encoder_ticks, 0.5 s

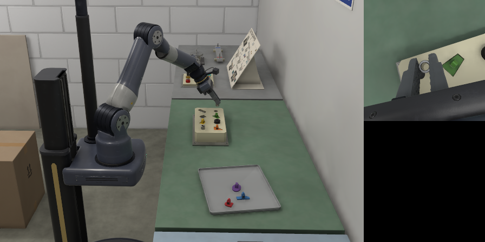R joints -53 42 76 140 -47 79, 490 400 119, 58 -3 -82, -3 -100 1, 16. Torso joints 526. Base. Camera 400 -1549 930, -4 90 -43, 100 4 0
1441,2531,2916,3636,1509,2951,16,526,0,0,2048

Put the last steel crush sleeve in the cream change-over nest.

1422,2578,2898,3619,1528,2980,0,526,0,0,2048
